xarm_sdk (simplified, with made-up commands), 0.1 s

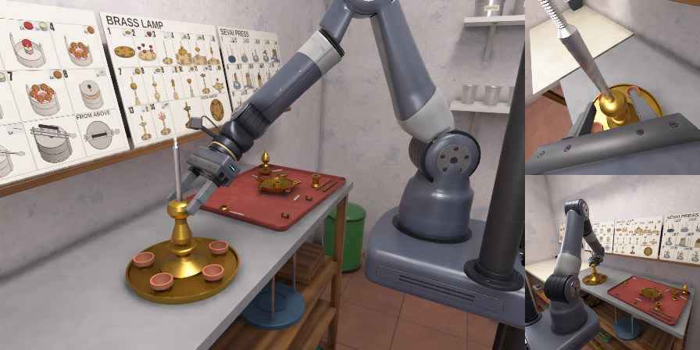R 481 344 152, 24 73 -64, 95 -31 0, 64. Base. Camera 1 829 427, 49 -81 -31, -85 -52 0
arm.set_servo_cartesian([481.0, 344.0, 151.8, 179.7, -50.3, 72.5])
arm.set_gripper_position(492)
base.move(0.0, 0.0, 0.0)

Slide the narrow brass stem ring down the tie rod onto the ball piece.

arm.set_servo_cartesian([477.9, 308.9, 168.9, 179.7, -50.3, 72.4])
